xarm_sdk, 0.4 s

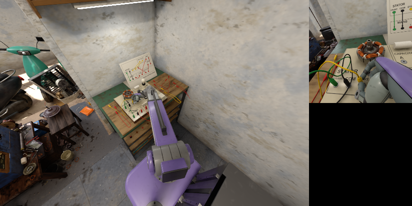R 623 -155 927, -2 72 -69, 97 -16 -20, 0, tips 16 40 103, 19 61 104, 7 33 70, -8 29 64, -17 31 56. Base. Head -42 50. Camera 13 118 1673, 48 -43 -76, -67 -74 0
arm.set_servo_cartesian([623.0, -154.9, 926.7, -163.8, -43.7, 69.2])
arm.set_gripper_position(0)
arm.move_thumb(15.9, 40.2, 103.3)
arm.move_index(19.3, 60.6, 104.2)
arm.move_middle(6.8, 32.5, 69.7)
arm.move_ring(-7.9, 28.7, 64.1)
arm.move_little(-16.8, 31.2, 56.3)
base.move(0.0, 0.0, 0.0)
head.move(-42.0, 49.6)

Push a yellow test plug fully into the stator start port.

arm.set_servo_cartesian([622.1, -155.0, 925.1, -163.8, -43.7, 69.2])
arm.move_thumb(20.1, 55.7, 91.8)
arm.move_index(21.6, 48.0, 96.7)
arm.move_middle(6.8, 32.5, 69.6)
arm.move_ring(-8.7, 29.2, 62.9)
arm.move_little(-15.9, 30.4, 57.6)
base.move(0.0, 0.1, 0.0)
